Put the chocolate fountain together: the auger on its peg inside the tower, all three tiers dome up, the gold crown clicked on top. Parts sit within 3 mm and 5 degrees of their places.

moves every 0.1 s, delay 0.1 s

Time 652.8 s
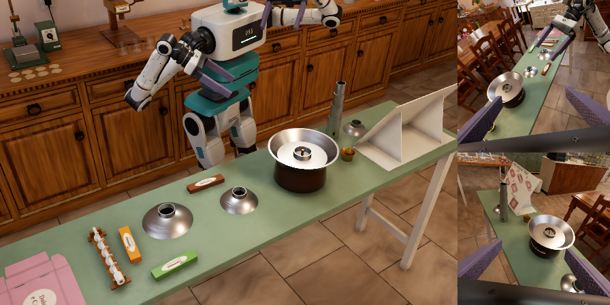C536 R505678592583555490493493401128e413704618 L550648657472559425411513544128e618660732

hold
B500500497
B500500490
B500500481
B500500472
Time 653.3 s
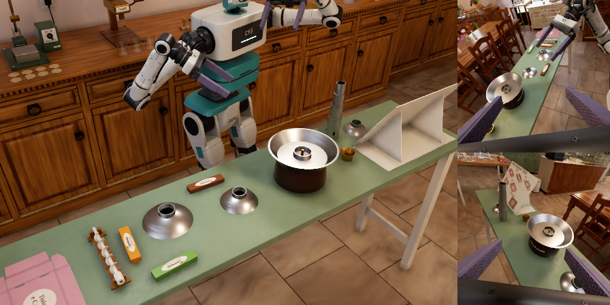C536 R503678592583555488491493401128e412704619 L549648656470559425412513546128e618660731

R499500500 B500500463
B500500454
R499500500 L499500499 B500500447
B500500440
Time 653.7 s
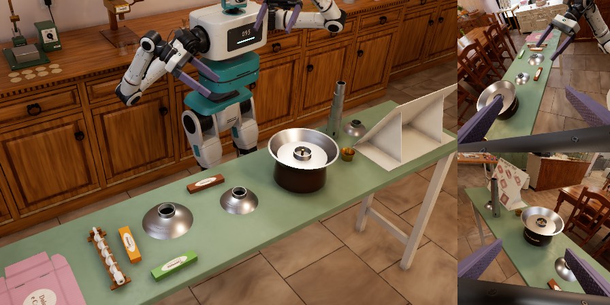C536 R487678592581555478478493403128e402705629 L541648649461559430418513556128e619660717

B500500434
B500500430
R499500500 B500500426
B500500423
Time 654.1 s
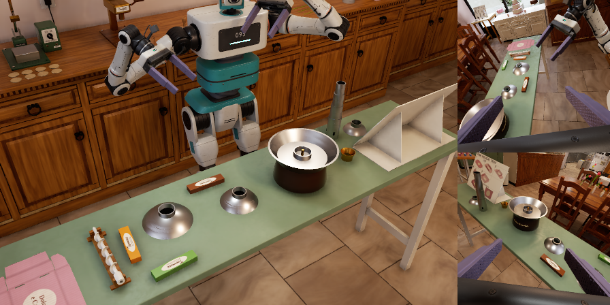C536 R460678596575554462458493409128e386705650 L525648641447559439432513572128e616659692

B500500422
B500500422
B500500423
B500500424
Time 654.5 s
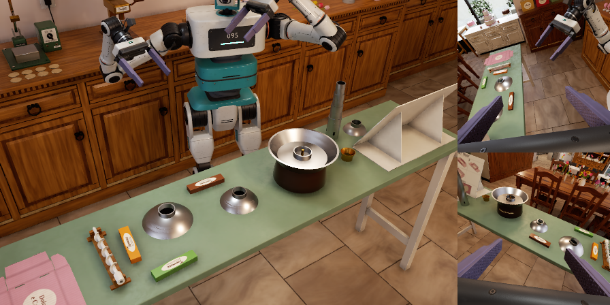C536 R432678608563554445438493422128e373705678 L506648636434559454451513586128e606659663

B500500427
B500500432
B500500438
B500500443
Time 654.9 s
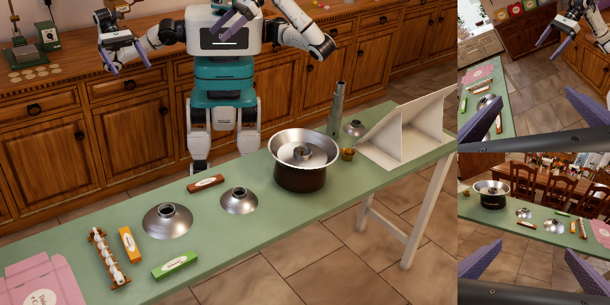C536 R409678625549554432422493438128e367705707 L488648636425559470471513595128e591659640

B500500450
R501500499 B500500458
L501500500 B500500467
B500500476
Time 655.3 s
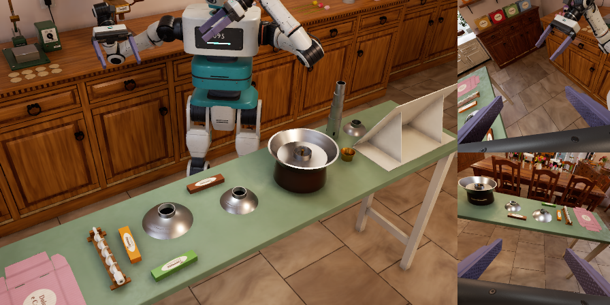C536 R397678638539554426414493450128e367705727 L476648638422559481486513598128e578659625

B500500485
R501500499 L501500500
B503500505
B507500516
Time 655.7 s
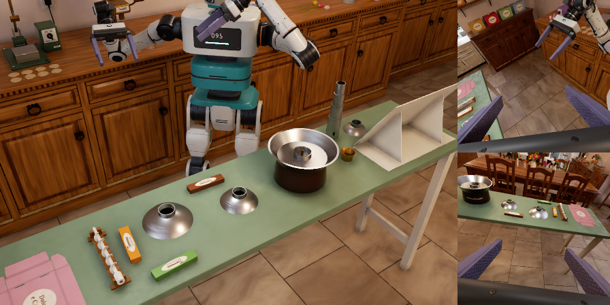C536 R394678642536554424412493453128e367705734 L473648639421559484489513599128e573660621

B513500527
B518501538
B522501547
R501500498 L501500499 B526501555
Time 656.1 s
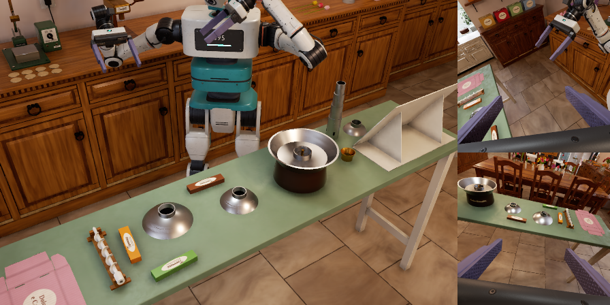C536 R401678626543554428417493445128e366704718 L480648631423559476480513597128e580660623

R501500499 B529502562
B532502568
B534502573
L501500500 B535502576
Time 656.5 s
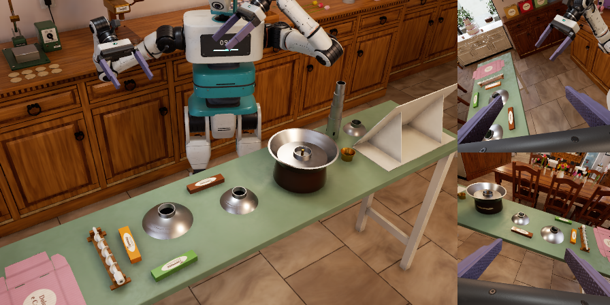C536 R421678596557555438430493429128e367704681 L497648616429559461461513591128e596660628

B536503576
R501500500 B535503576
B534503574
B532502570
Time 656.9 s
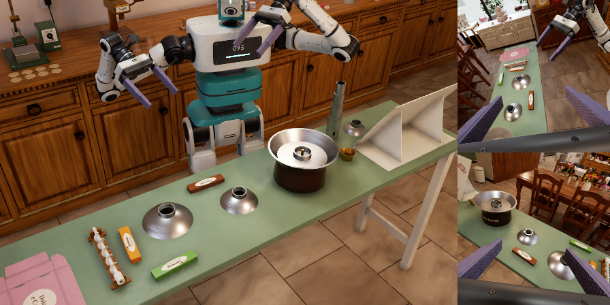C536 R452678565570555454449493415128e379704636 L521648603441559446440513579128e613660638

B530501564
B527501557
B523501550
R499499501 B519501541
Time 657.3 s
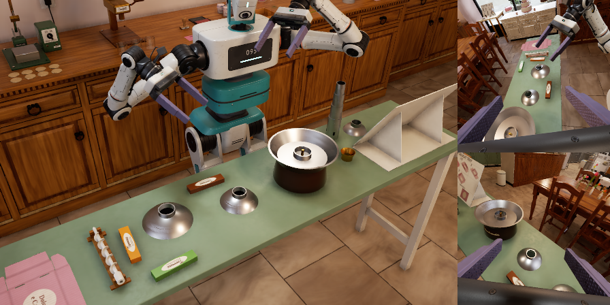C536 R481678547577555468466493406128e397704601 L541648597452559435426513566128e626660650

B514501530
L499500500 B509500519
R498500500 B504500509
L498500500
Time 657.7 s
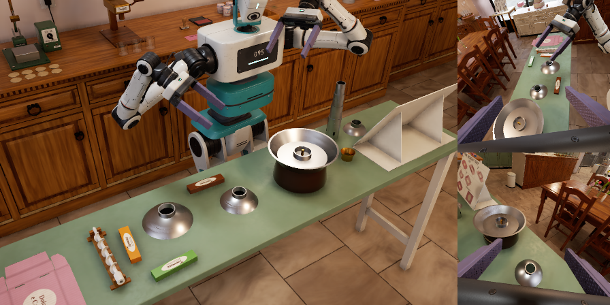C536 R494678541580555474474493404128e408704585 L551648596457559432421513560128e632660657

hold
hold
R500500500
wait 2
R490506492500503501460 L513506502502498497460
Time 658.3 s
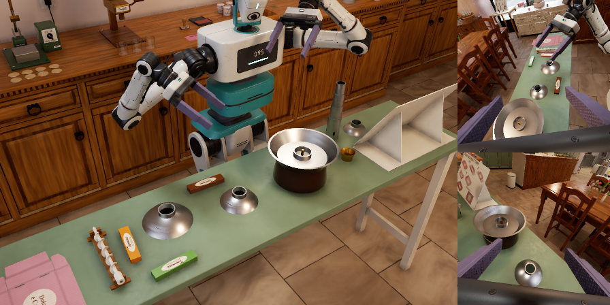C536 R494678541580555474474493404128e409704585 L550648596458559432421513560128e632660657

R478512482501506502460 L527512505503497493460
R469518475501508503460 L538517508505496490460
R463521471501510504500 L545522512506494489500
R460523470501510505500 L547524516506494489460
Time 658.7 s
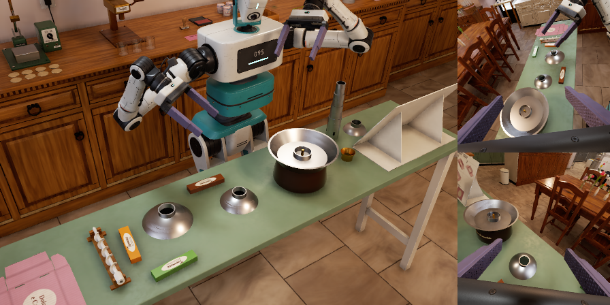C536 R485683534576557469467493406127e409708588 L561653598466566433420518557116e635660663

R459524470501510505460 L546524519506495490480
R459524470501510505461 L543525523507495491500e511503542
R459524471502509505500 L540525526507495492500e510503548
R458524472502508505500 L537525530506496494500
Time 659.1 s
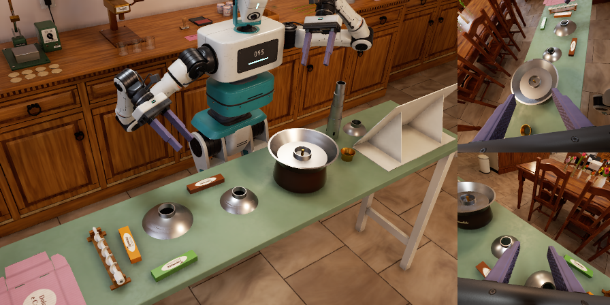C536 R468694520567562459454492412049e409711592 L581664607482576437419524553074e640664679

R459524472501507505500 L535526532506496495500
R462526471501507505500 L534526532505496496500
R465529469501508505500 L532526533505496498500
R472532466502509506500 L531527533506495499500
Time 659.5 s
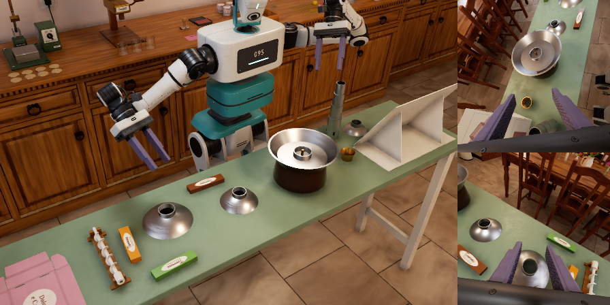C536 R450705508559567455445491417049e408711593 L597675621492581442417527550074e641670701

R479534464502509506500 L531528532506495500500
R486536462502510507500 L531530530505494501500
R489536461502511507500 L530531531505493503500
R480530462503512508500 L527531532505494505500
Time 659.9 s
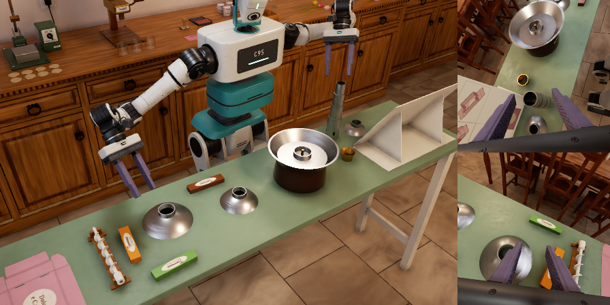C536 R440720492546573450436490424049e408708591 L611688635496586449414523545074e631669732

R468522463504514509500 L524530534503495506500
R459513466505514510500 L520530536502495508500
R456507470505514510500 L515531535502496509500
R463511472503512508500 L508532522501498509500
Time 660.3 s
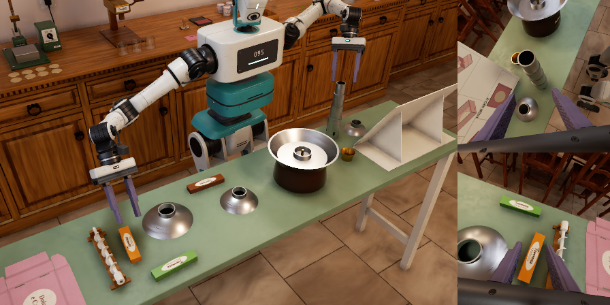C536 R427731476527582449424486437049e407699582 L621702650490588453408511539074e609652754

R475518474502508505500 L500531507501499508500
R487519479501505503500 L496523495
R496515486 L495513489
R500508492 L496505492
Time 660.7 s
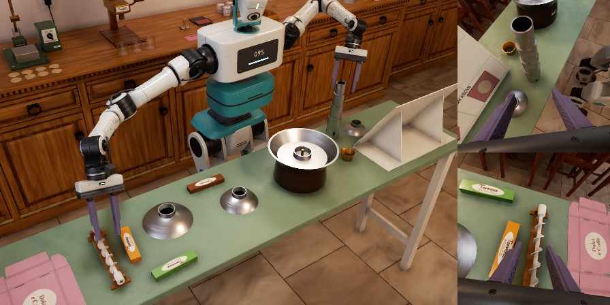C536 R415738466513586451418482446049e409689574 L622715654482586453407500537074e606651756

L499501497
hold
hold
R500507496
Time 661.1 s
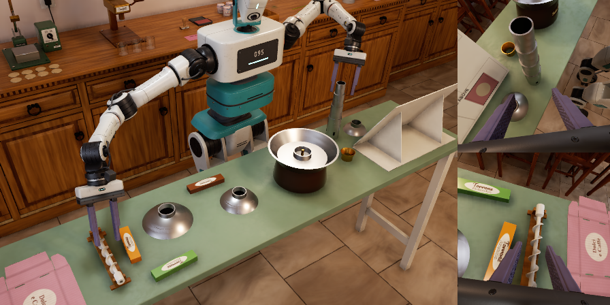C536 R415740464513586450418481446049e410688572 L621716652482587453407501537074e608652754

R501514492
R501518490
R501518489
R502515491
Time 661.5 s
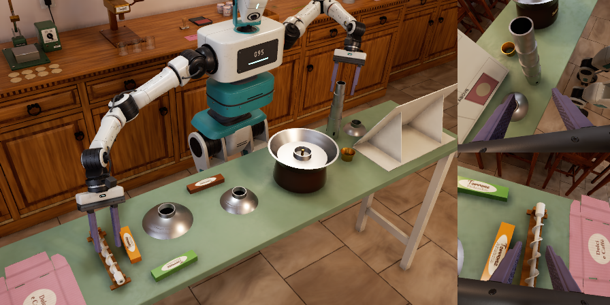C536 R415746461513586450418481446049e412689570 L621716652482587453407501537074e608652754

R502510494 L500500500500500501500
R500505497
R500502499500500501500
hold
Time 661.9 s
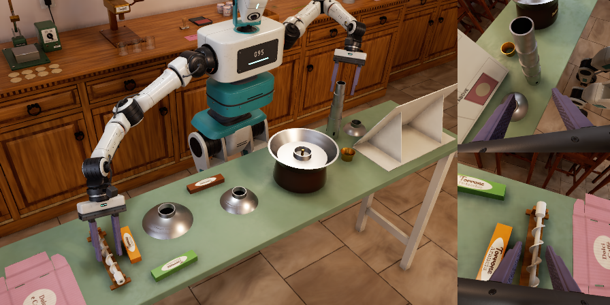C536 R416751458513586450418481446049e416691566 L621716652482587453407500537074e608652754

R500500500500500500460
R500500500500500500460
R500499500500501500460
hold
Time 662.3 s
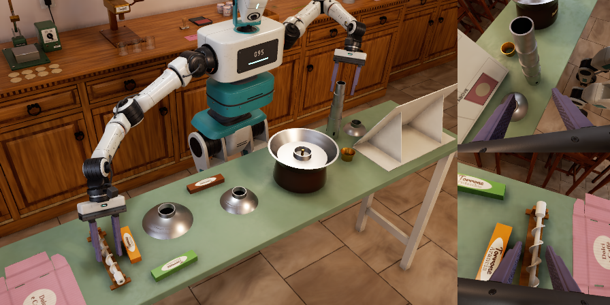C536 R416751458512586450418481447039e416691566 L621716652481587453407500537074e608652754

R500500500500500500472
hold
R500499500
R500490500
R500479500
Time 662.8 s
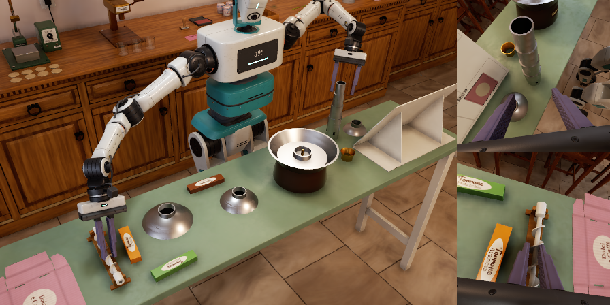C536 R416750458512586450417481447017e416691566 L621716652481587453407500537074e608652754

R500474501
R500475500
R500485500
hold
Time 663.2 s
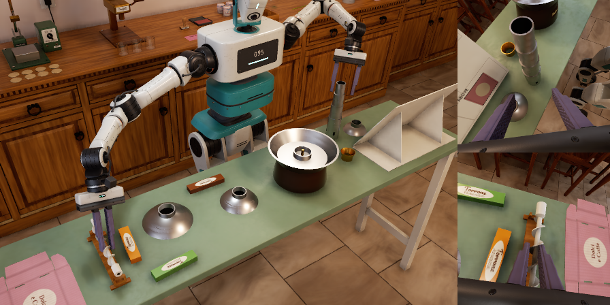C536 R416741458512586450417481447017e414686567 L621716652481587453407500537074e608652754

hold
hold
R513494501502502497500
R528487503505505493500
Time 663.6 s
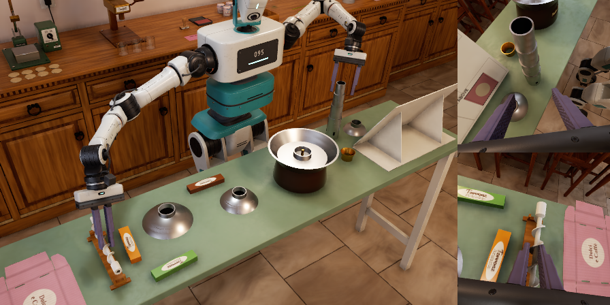C536 R416739458512586451417482447017e414685567 L621716652481587453407500537074e608652754

R539482505507507490500
R547480506509508488500
R551480508510508487500
R552481510511508487500
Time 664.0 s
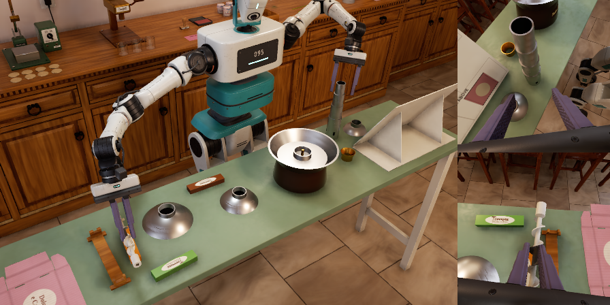C536 R435731461521589459410501456017e417685563 L621716652482587453407500537074e608652754

R552484512511508487500
R552486512511508488500
R552488515512507488500
R553490517513507488500e521508489
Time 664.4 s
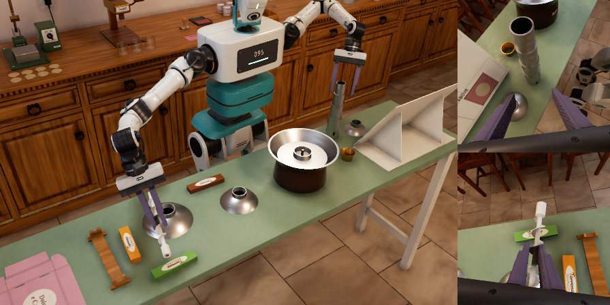C536 R458724466533590471408525470017e425686557 L621716652482587453407500537074e609652754

R553493519513507489500e521510490
R553495520513507489500
R551497522514506489500
R551499523514505490500
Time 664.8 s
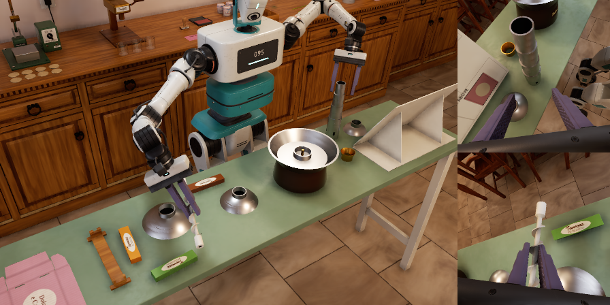C536 R482721475546588485411544487017e434690553 L621716652481587453407500537074e608652754

R550500525515505491500
R549498528515506492500
R548494530516506492500e519513498
R546492532516506493500e519514499
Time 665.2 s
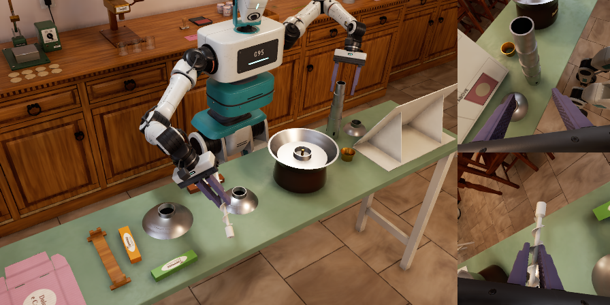C536 R504720487556583500418556507017e441695552 L621716652481587453407500537074e608652754

R543490533516506494500e512508499
R541486535517506494500e508504499
R539482537517506495500e509504499
R537481538517506496500e506500498
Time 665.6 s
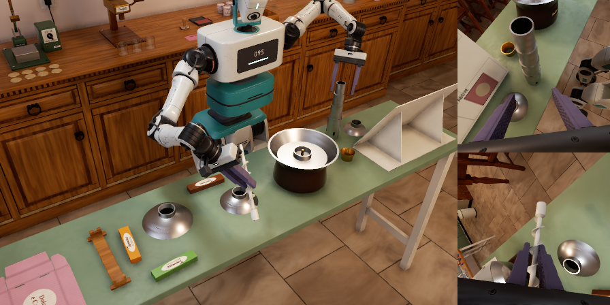C536 R523715503564575514424559529017e447699551 L621716652481587453407500537074e609652754

R535480539518505497500e507500498
R533478539518505498500
R534478539518505499500
R534479540518505500500 L500500500
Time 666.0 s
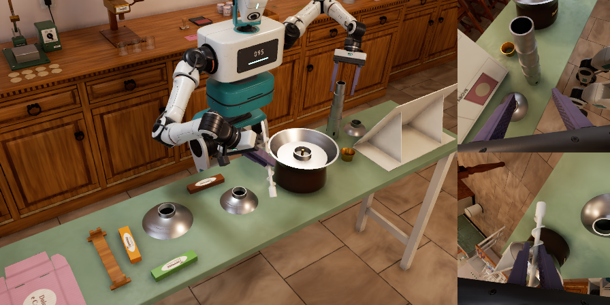C536 R539706520568568528430550551017e451700551 L621716652481587453407500537074e609652754

R533480540518504501500
R532480540518504502500
R532480540518504503500
R533480540518504503500e526504500
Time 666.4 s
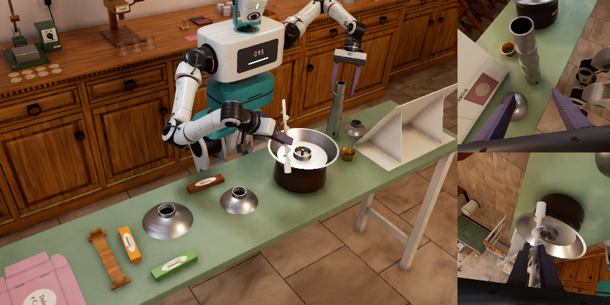C536 R553697538568561541432531567017e460701549 L621716652481587453407500537074e609652754

R532480540518503503500e528504501
R530484538518503504500e526504502
R526495531515503503500
R520507524511502502500
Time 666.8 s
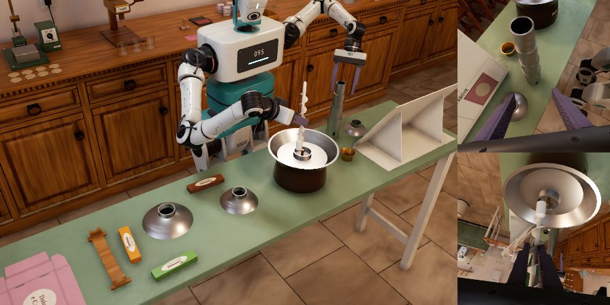C536 R567689555567552552435508575017e471702550 L621716652481587453407500537074e609651754

R511515513507501501500
R504517505
R500511501
R499504500
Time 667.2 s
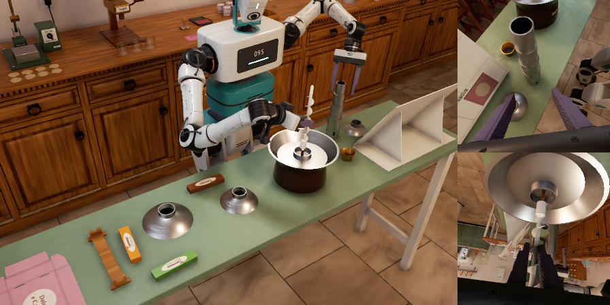C536 R571695561567549556436501577017e474707552 L621716652481587453407500537074e609651754

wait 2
R500501500
hold
R500501500501501500500
R500502500501501499500
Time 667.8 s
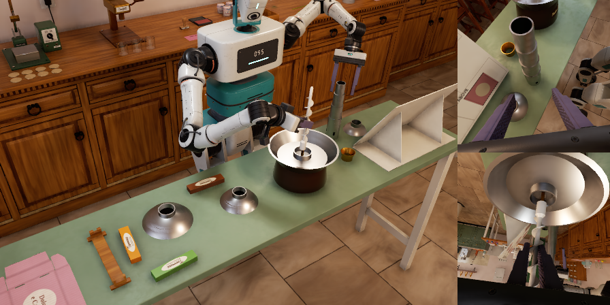C536 R571696561567549556436501577017e473708553 L621716652481587453407500537074e608651754

R500502500501501499500
R500501500501500499500
R500501500501500499500
R500503500
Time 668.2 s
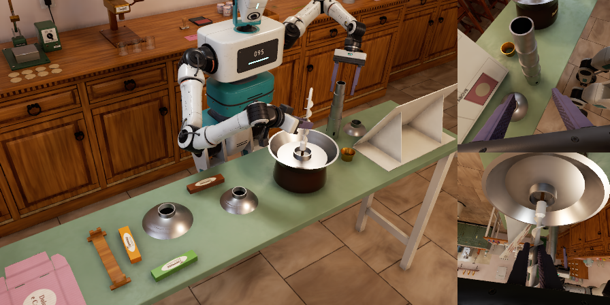C536 R571697561568547555437500578017e472709553 L621716652481587453407500537074e608651754

R500504500
R500504500
R500505500
R500505500
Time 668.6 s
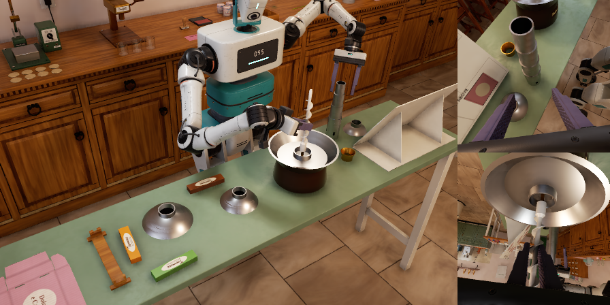C536 R571698561569547556437500578017e471710554 L621716652481587453407500537074e608651754

R500506500
R500505499
R500505499
R500505500
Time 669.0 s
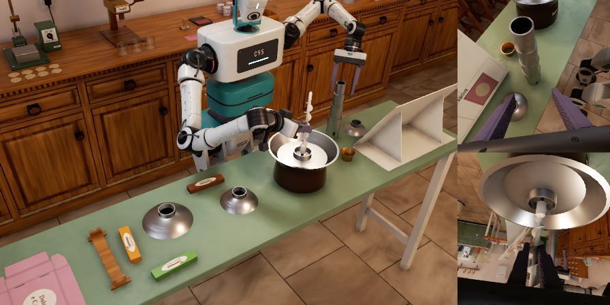C536 R571701561569546556437500578017e471711555 L621716652481587453407500537074e608651754

R500505500
R499505500
R499505500
R500505500
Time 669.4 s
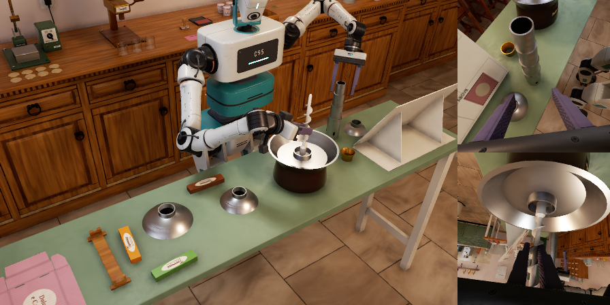C536 R571703561569546556437500578017e470712555 L621716652481587453407500537074e608651754

R500504499
hold
hold
R500501500500500500532
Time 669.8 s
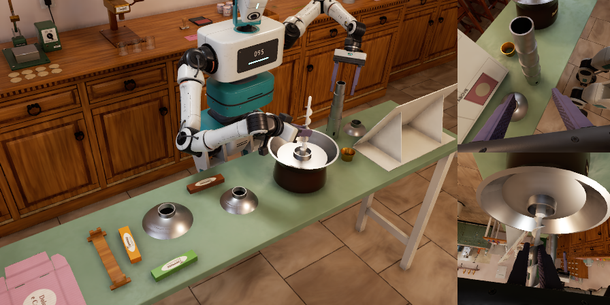C536 R571704561569546556437500578017e470713556 L621716652481586453407500537074e608651754

hold
hold
hold
hold
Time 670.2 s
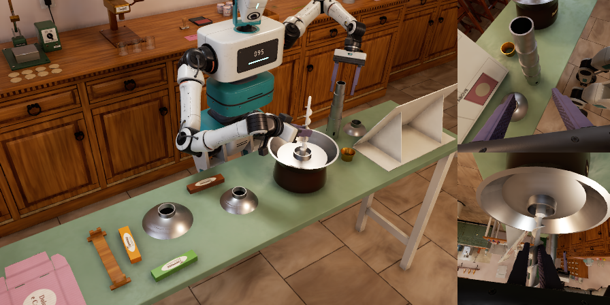C536 R571704561569546556437500578025e470713556 L621716652481587453407500537074e608651754

hold
R498498499
R490493492
R481489484499500501533
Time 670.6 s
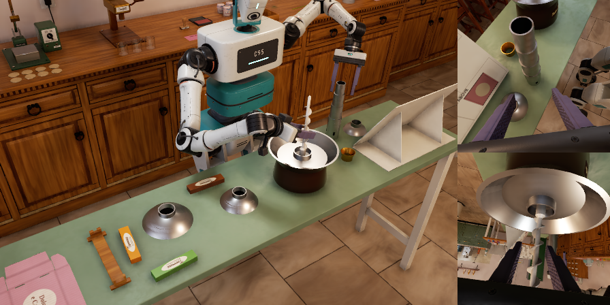C536 R570704560569546556437500578049e470713556 L621716652481587453407500537074e608651754

R472492477496500502500e487490494
R465499475493500504500e484489494
R465511478490499507500
R469522482486499509500
